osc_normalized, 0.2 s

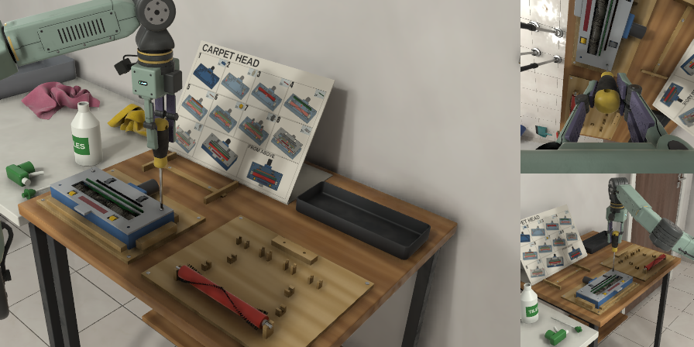R 685 137 212, 0 0 -100, 96 28 0, 31. Base. Camera 20 -667 706, 68 55 -48, 65 -76 4

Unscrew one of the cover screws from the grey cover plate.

[-0.001, -0.002, 0.007, 0.003, -0.002, 0.649, 0.64, 0.000, 0.000, 0.000]
